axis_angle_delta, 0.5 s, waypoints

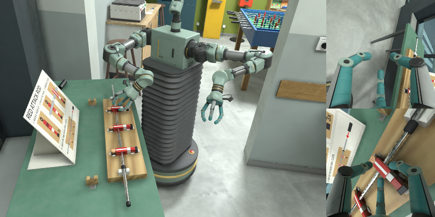R 520 -28 888, 54 -44 -71, -55 46 -70, 45, tips 0 -30 147, 26 15 146, -26 15 147. L 383 503 962, 68 24 -70, 66 23 72, 49, tips 0 32 147, 28 -16 147, -28 -16 147. Base. Camera 1428 936 1695, -69 -49 -53, -60 79 6

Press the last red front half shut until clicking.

right position: 0.0 0.0 1.2; gripper: 4.4; thumb: 0.0 0.1 -0.1; index: 0.0 0.0 0.1; middle: 0.0 0.0 0.0
left position: 0.0 0.0 0.0; gripper: 5.0; thumb: 0.0 0.0 0.0; index: 0.1 0.0 0.0; middle: -0.1 0.0 0.0
base: 0.0 0.0 0.0
